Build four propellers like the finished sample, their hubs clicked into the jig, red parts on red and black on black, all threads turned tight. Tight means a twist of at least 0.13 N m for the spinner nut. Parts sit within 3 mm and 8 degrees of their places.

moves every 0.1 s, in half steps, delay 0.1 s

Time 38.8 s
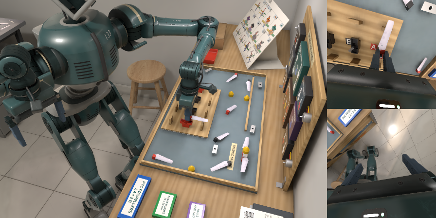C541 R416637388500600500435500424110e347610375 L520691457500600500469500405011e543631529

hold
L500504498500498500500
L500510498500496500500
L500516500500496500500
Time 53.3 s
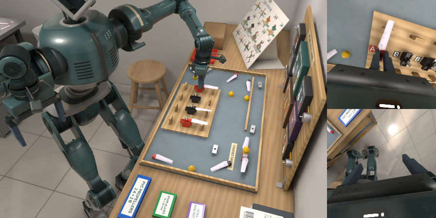C541 R416637388500600500435500424110e347610375 L539695514500600499471499404011e515623584

L502504502500500500510
L502504502500500500509
hold
hold
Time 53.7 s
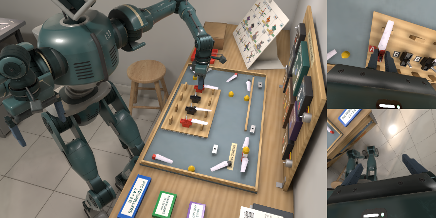C541 R416637388500600500435500424110e347610375 L539695513500600499471499404019e515623584

L500492502
L500472502
L508446505500494498500
L525430516500486498500e485502513
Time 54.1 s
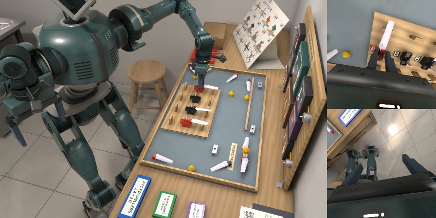C541 R416637388500600500435500424110e347610375 L539693514500600499471499404020e514623584

L553438536500468496506e483506515
L587462560499448492500
L608488576501436490500
L615506581503432488500
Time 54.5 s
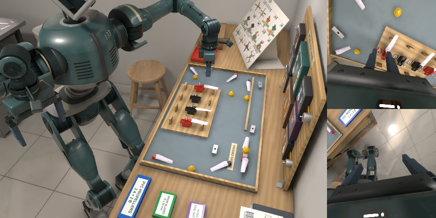C541 R416637388500600500435500424110e347610375 L550681521504600499493499400026e510623587

L617516581503430488500
L615524581505430488500
L606534576507434487500
L591542565507446489500
